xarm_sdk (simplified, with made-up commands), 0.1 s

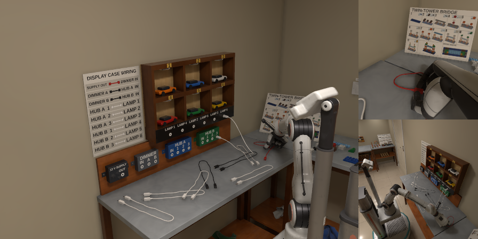R 608 -532 -1, 49 8 -87, 16 -99 -1, 1, tips 25 49 155, 26 79 157, 9 64 88, -15 61 79, -31 60 72. Base. Camera -475 1135 835, 72 -62 -31, -66 -75 -4
arm.set_servo_cartesian([607.5, -531.7, -0.7, -179.7, -30.0, 8.9])
arm.set_gripper_position(8)
arm.move_thumb(25.0, 48.9, 155.1)
arm.move_index(26.1, 79.2, 157.2)
arm.move_middle(9.1, 63.8, 88.3)
arm.move_ring(-14.6, 61.2, 79.4)
arm.move_little(-31.3, 59.5, 72.2)
base.move(0.0, 0.0, 0.0)

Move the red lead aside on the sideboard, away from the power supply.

arm.set_servo_cartesian([607.5, -531.7, -0.6, -179.7, -29.9, 8.9])
arm.set_gripper_position(17)
arm.move_thumb(25.0, 48.4, 154.8)
arm.move_index(26.1, 81.2, 157.2)
arm.move_middle(9.1, 63.9, 88.8)
arm.move_ring(-15.0, 61.5, 79.3)
arm.move_little(-30.3, 58.8, 73.1)
